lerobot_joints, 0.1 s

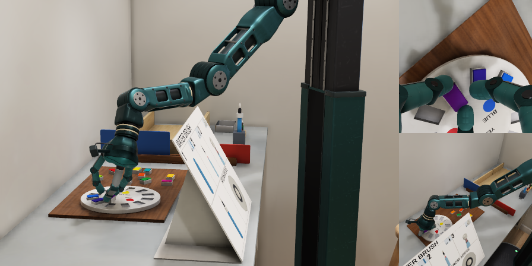R joints -24 45 44 22 -62 103, 638 234 58, 32 -20 -93, -5 -98 19, 25, tips 0 -24 152, 12 7 148, -21 12 152. Torso joints 690. Camera 887 1880 567, -28 -94 -21, -96 29 1
{"j1.pos": -23.6, "j2.pos": 44.6, "j3.pos": 44.1, "j4.pos": 21.7, "j5.pos": -62.4, "j6.pos": 102.6, "grip.pos": 17, "thumb_x.pos": 0.0, "thumb_y.pos": -24.0, "thumb_z.pos": 152.0, "index_x.pos": 12.0, "index_y.pos": 6.9, "index_z.pos": 148.2, "middle_x.pos": -21.2, "middle_y.pos": 12.2, "middle_z.pos": 152.2, "t1.pos": 690.4}

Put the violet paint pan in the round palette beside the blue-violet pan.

{"j1.pos": -23.4, "j2.pos": 44.5, "j3.pos": 44.2, "j4.pos": 21.9, "j5.pos": -62.3, "j6.pos": 102.4, "grip.pos": 8, "thumb_x.pos": 0.0, "thumb_y.pos": -20.0, "thumb_z.pos": 151.0, "index_x.pos": 17.0, "index_y.pos": 9.9, "index_z.pos": 150.2, "middle_x.pos": -16.2, "middle_y.pos": 8.2, "middle_z.pos": 150.2, "t1.pos": 690.4}
